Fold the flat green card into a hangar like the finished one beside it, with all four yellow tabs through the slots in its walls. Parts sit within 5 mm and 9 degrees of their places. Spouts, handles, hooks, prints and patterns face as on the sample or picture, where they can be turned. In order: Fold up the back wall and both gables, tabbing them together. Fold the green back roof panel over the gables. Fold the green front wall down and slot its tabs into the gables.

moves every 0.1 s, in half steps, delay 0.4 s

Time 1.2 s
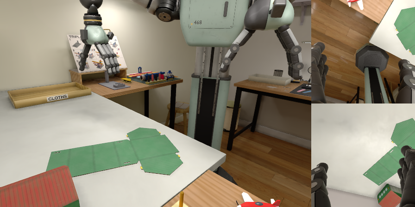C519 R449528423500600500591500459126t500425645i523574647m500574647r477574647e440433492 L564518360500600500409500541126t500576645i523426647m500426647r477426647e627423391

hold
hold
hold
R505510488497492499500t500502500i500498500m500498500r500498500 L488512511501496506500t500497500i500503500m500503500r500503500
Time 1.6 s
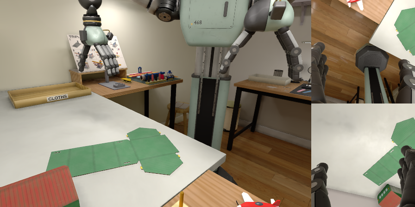C519 R448529422500600501591500459126t500425645i523574647m500574647r477574647e440433492 L563519358501600501409500540126t500576645i523426647m500426647r477426647e627424391

R508522476494486496500t500506500i500494500m500494500r500494500 L473524518502490513500t500494500i500506500m500506500r500506500
R508526471491484496500t500509500i500491500m500491500r500491500 L469530523502488513500t500491500i500509500m500509500r500509500
R509526473490482498500t500510500i500490500m500490500r500490500e497524486 L466530526503488514500t500490500i500510500m500510500r500510500
R510528472490482498500t500510499i500490499m500490499r500490499e496530484 L464530530503488514500t500490500i500510500m500510500r500510500
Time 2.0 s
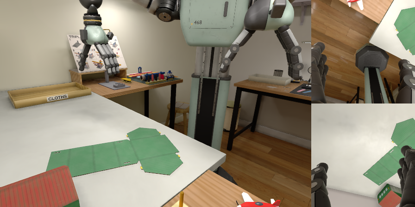C519 R449530421501600500592499461126t500425645i523573647m500573647r477573647e440434491 L562519360499600501408498539126t500575645i523427647m500427647r477427647e627424391

R511528469489482497500t500508499i500490499m500490499r500490499e499528480 L464532530503490514500t500492500i500510500m500510500r500510500
R510528468490482498500t500506500i500490500m500490500r500490500e501524479 L462536531504490516500t500494500i500510500m500510500r500510500
R511532465490480498500t500506500i500495500m500495500r500495500e503522476 L458536533504488516500t500494500i500504500m500504500r500504500
R513534460487480497500t500507500i500496500m500496500r500496500 L453540535504488516500t500493500i500504500m500504500r500504500
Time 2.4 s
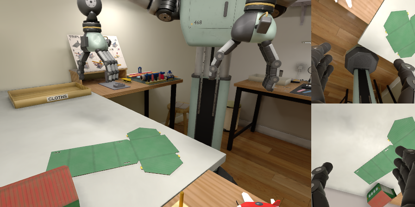C519 R451536415504600494596495474106t500436645i523561647m500561647r477561647e439439489 L554526365489599502406488531107t500564645i523439647m500439647r477439647e629430388

R514534457487480497500t500499500 L448542538505488518500t500501500i500501500m500501500r500501500
R515536454487478500500t500508501i500492500m500492500r500492500 L442546541506488520500t500493501i500507500m500507500r500507500
R516536452487478500500t500500499i500499500m500499500r500499500 L441546542506488520500t500500499i500502500m500502500r500502500
R516538449487478500500t500504499 L441550546507488519500t500497499
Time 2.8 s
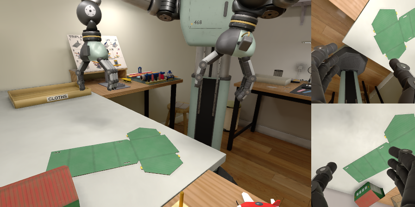C519 R453543406507599487599491489091t500444645i523552646m500552646r477552646e440443485 L544535372477597504405477522092t500556646i523447647m500447647r477447647e629438385

R517538451487480500500 L440548545506488517500t500494499i500502500m500502500r500502500
R516540456487482500500 L444548540506490515500t500485500i500507500m500507500r500507500
R512538462489484501500 L453544535505492513500t500500499i500499500m500499500r500499500
R510538468491486500500 L460542532504494512500t500503500e475542499
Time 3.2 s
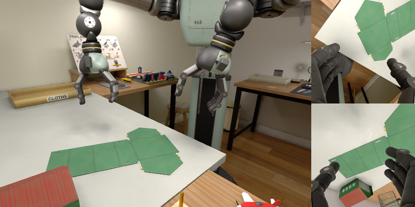C519 R456552395510597479599491506085t500446645i523549646m500549646r477549646e442449478 L530546381464593506408463512086t500554645i523451647m500451647r477451647e626449383

R510536472491488500500e517530471 L465540527505496511500e473538500
R510536475494492501500e513528473 L469538523505496509500t500503500
R510534477494492501500e513540477 L474536520502496508500
R509540482494494501500 L477540521503496505500
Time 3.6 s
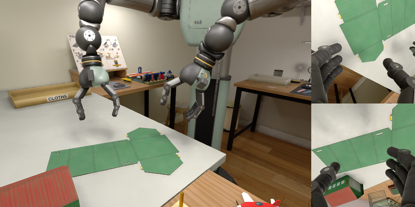C519 R458563385514595473597492521084t500448645i523550646m500550646r477550646e444456472 L517558390454588507412454503082t500550645i523451647m500451647r477451647e620460382

R506534486496496500500 L480534515502496504500
R503520492 L491520509
R502504499 L499504503499500503500
hold
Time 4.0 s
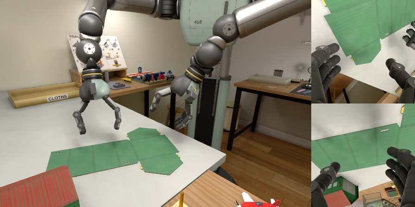C519 R460571380515594469596493527084t500448645i523550646m500550646r477550646e447463468 L511566394450586508414450499084t500552645i523450647m500450647r477450647e615467383

hold
hold
hold
L503498501
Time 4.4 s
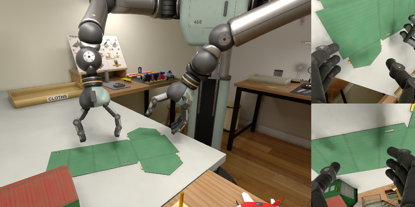C519 R460573379515594469596493527084t500448645i523550646m500550646r477550646e447465466 L510568394449585507414448499084t500552645i523450647m500450647r477450647e614470383

R504496503 L504496503
hold
hold
R501498502
hold
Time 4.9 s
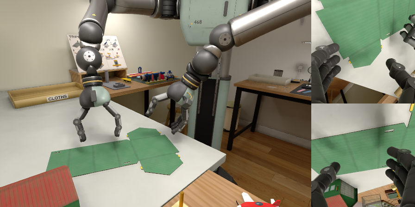C519 R460573379515594469596493527084t500448645i523550646m500550646r477550646e447465466 L510568394449585507414449499084t500552645i523450647m500450647r477450647e614470383

R504508500 L506510499
R513526500499498503500 L513528495
R515538499 L515538494502500499500
R513538498 L512536496
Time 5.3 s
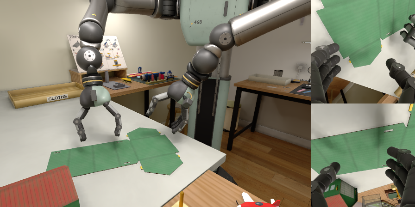C519 R460572379515594469596493527084t500448645i523550646m500550646r477550646e447465466 L510567394449585507414448499084t500552645i523450647m500450647r477450647e614470383

R506530499 L505528497
R504522503 L502520499
R504514503 L496510500
R505518504 L489504497i500499500
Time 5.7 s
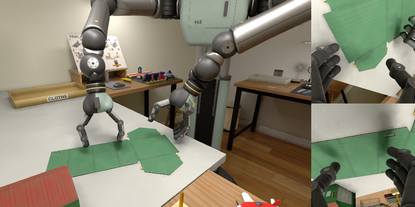C519 R462581378515594469596494528084t500448645i523550646m500550646r477550646e449469464 L513576393449586508414449499084t500552645i523450647m500450647r477450647e615474383

R502520504 L484504495
Ri500501502 L483502493i500498500
L486502494
L490504494
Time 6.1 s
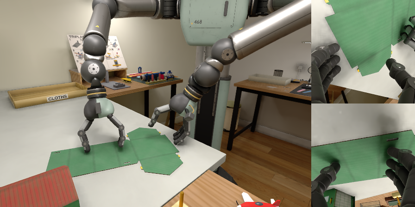C519 R463582378516594469596493528084t500448645i523550645m500550646r477550646e450471463 L512577393449586508414449499084t500552645i523451647m500450647r477450647e613476384

Ri500501502 L493504495i500503501
Li500504502
Ri500502502 Li500505502
Rt500499501i500502503 L497500495i500507502
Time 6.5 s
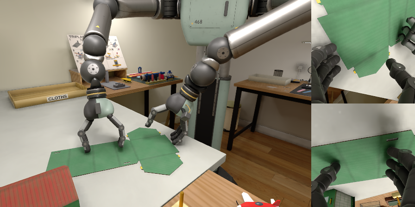C519 R462582378516594469596493528084t500448645i523550646m500550646r477550646e451472463 L509577392450586508413450498084t500552645i523446645m500450647r477450647e610476384

Rt500498501 L497490495499502507500
L498474496499502512500i500508501
L498458496501502515500i500510501
L495446496500502518500i500511501
L489436492500500522500i500512501
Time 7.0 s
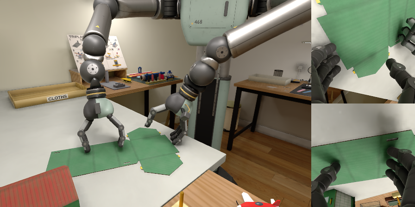C519 R462582378516594470596493528084t500449645i523550646m500550646r477550646e451472463 L509576392450586508413450498084t500552645i523445646m500450647r477450647e611475384

Rt500498500i500502501 L481430489499500525500i500514501
L476430488500500527500i500515501
L468434485500500527500i500517501
L463444485499500525500i500518501
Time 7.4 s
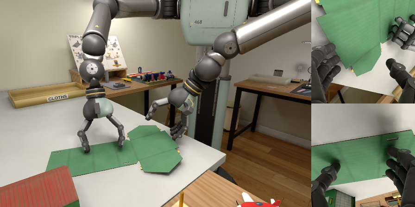C519 R462582378516594470596492528084t500448645i523550647m500550646r477550646e451471463 L509566391440580508420440498084t500552645i523443646m500450647r477450647e619473383

L456454484499502521500i500517501
Ri500504500 L452466484500502513500i500509500
Rt500499499 L444472484502502508500i500504500
Rt500499499 L441478481i500499500
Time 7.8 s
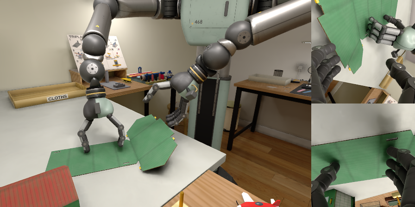C519 R462582378516594470596492528085t500447645i523549647m500550646r477550646e451472463 L505553389429570507429429497084t500552645i523449647m500450647r477450647e625471382

Ri500503501 L441484481500500500500i500496500
L443492480499500494500i500493500e428484508
Rt500499500 L453498484500500491500i500493500
Ri500502502 L466500491499500494500i500493500
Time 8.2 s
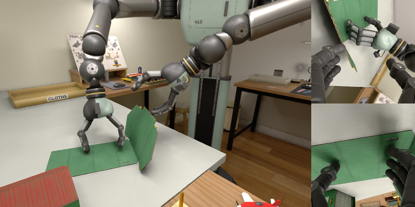C519 R462582378516594470596493528084t500448645i523551646m500550646r477550646e451471463 L494546385424565508435424497085t500552645i523461647m500450647r477450647e618471382

L493504499499500494500i500495500
L522504507500500496500i500496500
L546510515500500496500
L568524523499500494500i500498500
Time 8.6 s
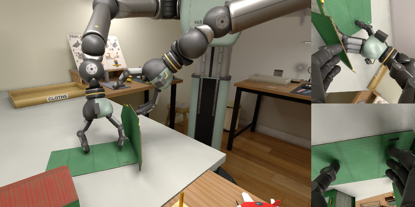C519 R462582378517594470596492528085t500448645i523551646m500550646r477550646e451471463 L482545381427568508431427497085t500552645i523454647m500450647r477450647e605468384

L577536528500502491500
R505520506i500502502 L573548528500502491500i500501500
L561548523501500493500
Rt500500501i500501502 L555546519501500493500
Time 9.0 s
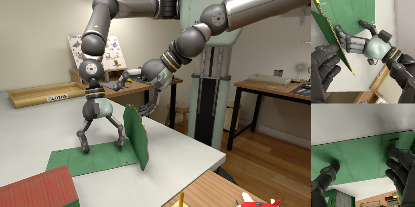C519 R462582378517594470596492528085t500448645i523551646m500550646r477550646e451471463 L491548384431572507428431498084t500552645i523449647m500450647r477450647e611468383

L548534518
L540514517
L531502511
L513498504
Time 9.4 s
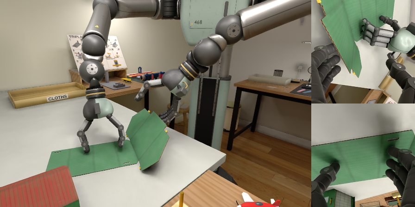C519 R462582378516594470596492528085t500447645i523551647m500550646r477550646e451471463 L504557389435576508424435498084t500552645i523449646m500450647r477450647e620471382

hold
hold
L500500500
hold
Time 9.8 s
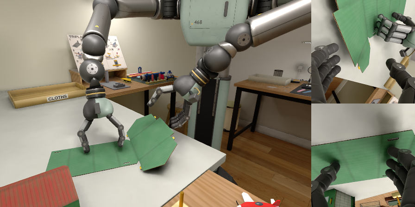C519 R462582378516594470596493528085t500448645i523551647m500550646r477550646e451471463 L511560392436576508423436498084t500552645i523449647m500450647r477450647e626471382

hold
hold
Rt500500499
hold
hold
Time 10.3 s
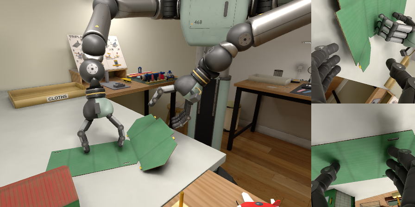C519 R462582378516594470596493528084t500448645i523551647m500550646r477550646e451471463 L511560392436576508423436498084t500552645i523449647m500450647r477450647e626471382

R505502506i500500501 L492480475518482500500
R505482511498498505500 L485460449538464500500
R502460530496488509500i500501500 L487460439547456500500
R500442556493474513500i500500499e463444546 L491472444551452499500
R502444587494462514500e454454569 L498488445556450496500
R510456603495456516500e455468579 L503500440560448494500
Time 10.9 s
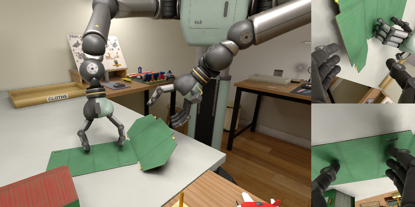C519 R463581379516594470595493529084t500448644i523551648m500550646r477550646e450470464 L509556386435575510425437479084t500552645i523449647m500450647r477450647e626471382

R525478611496458518500e462482578 L506512438566444493500
R542496607498464517500e470504572 L510520441568442492500
R548506592498470514500e480512553 L517524451566444488500
R547508570498476510500e489512531 L519524463563446488500
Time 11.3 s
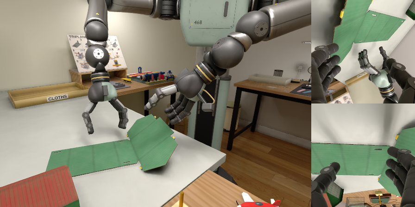C519 R463570395514594470585505553084t500448644i523551647m500550646r477550646e440460479 L508553373432572516441460430084t500552645i523449647m500450647r477450647e626475383

R536512540499484507500e495518512 L519524477557448489500
R523520515500488504500e500524496 L522532486555452490500
R518522500499492503500 L521532493552454491500
R515524494501494502500 L521534498551454490500
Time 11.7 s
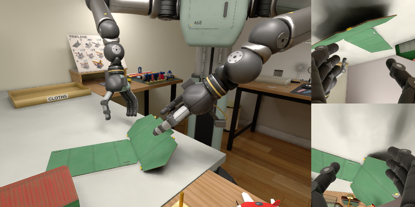C519 R473570415510595470569515571084t500448644i523551647m500550646r477550646e435461492 L511557362430568522477508403084t500552645i523449647m500450647r477450647e624484384

R512526492500496500500 L522532504549458490500
R509526491 L520528508542464494500
R506516495498498501500 L513518507525478496500
L505504504508492498500
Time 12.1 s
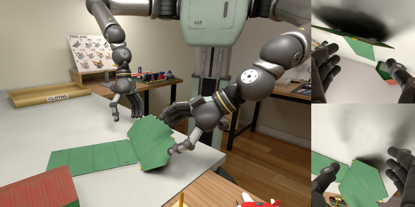C519 R477576416510595471563516576084t500448644i523551647m500550646r477550646e435465491 L516566360427564523518551416084t500552645i523449647m500450647r477450647e626492387

R501498502500500500500
hold
hold
R501498502
